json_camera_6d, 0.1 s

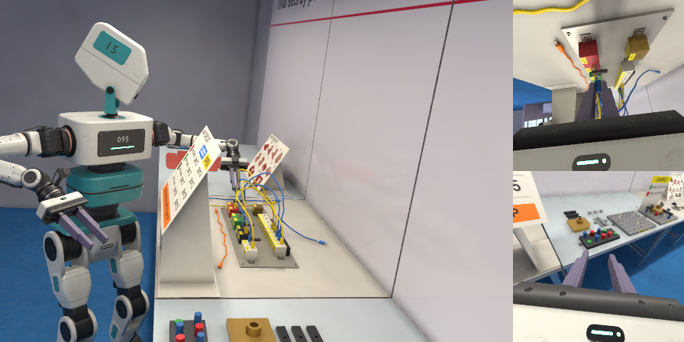R -435 191 1238, 74 63 -23, -43 18 -88, 44. L -95 76 2132, 10 77 -63, 97 5 22, 12. Base. Camera 752, 11 -96 -25
{"right": {"position": [-0.435, 0.191, 1.238], "rotation": [0.519, -0.751, -0.407, -0.429, 0.183, -0.885], "gripper": 0.044}, "left": {"position": [-0.095, 0.076, 2.132], "rotation": [-0.203, 0.637, 0.744, 0.974, 0.054, 0.219], "gripper": 0.012}, "base": [0.000, 0.000, 0.000]}

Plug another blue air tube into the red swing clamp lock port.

{"right": {"position": [-0.435, 0.191, 1.238], "rotation": [0.518, -0.752, -0.407, -0.430, 0.181, -0.884], "gripper": 0.044}, "left": {"position": [-0.101, 0.088, 2.129], "rotation": [-0.191, 0.707, 0.681, 0.975, 0.054, 0.217], "gripper": 0.000}, "base": [0.000, 0.000, 0.000]}
